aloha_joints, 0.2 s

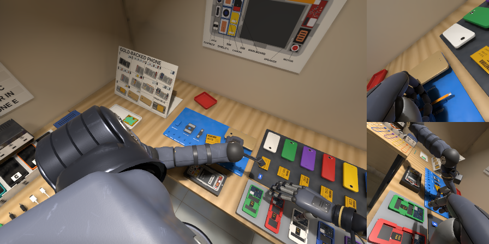R joints 26 25 -35 85 84 -76 -73, 460 -65 89, -4 26 -97, -13 96 26, 96, tips 15 -12 123, 21 106 124, 4 106 125, -13 107 122, -28 104 102. L joints 11 21 -35 95 -12 -72 64, 524 200 16, 7 3 -100, -91 -41 -7, 0, tips 18 -38 106, 19 -51 108, 7 -44 66, -10 -41 59, -22 -41 54. Torso joints 814. Base. Head 51 51. Camera 98 59 716, 39 49 -78, 78 -62 0
[0.200, 0.366, -0.604, 1.657, -0.215, -1.253, 1.109, 0.00, 0.018, -0.038, 0.106, 0.019, -0.051, 0.108, 0.007, -0.044, 0.066, -0.010, -0.041, 0.059, -0.022, -0.041, 0.054, 0.456, 0.437, -0.614, 1.487, 1.458, -1.326, -1.275, 1.00, 0.015, -0.012, 0.123, 0.021, 0.106, 0.124, 0.004, 0.106, 0.125, -0.013, 0.107, 0.122, -0.028, 0.104, 0.102, 0.814, 0.000, 0.000, 0.000, 0.898, 0.891]

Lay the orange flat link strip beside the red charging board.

[0.189, 0.380, -0.593, 1.731, -0.203, -1.308, 1.090, 0.00, 0.018, -0.041, 0.105, 0.020, -0.049, 0.106, 0.007, -0.044, 0.066, -0.011, -0.042, 0.059, -0.021, -0.040, 0.054, 0.455, 0.437, -0.614, 1.489, 1.458, -1.326, -1.274, 1.00, 0.015, -0.012, 0.123, 0.021, 0.106, 0.124, 0.004, 0.106, 0.125, -0.013, 0.107, 0.122, -0.028, 0.104, 0.102, 0.814, 0.000, 0.000, 0.000, 0.896, 0.891]
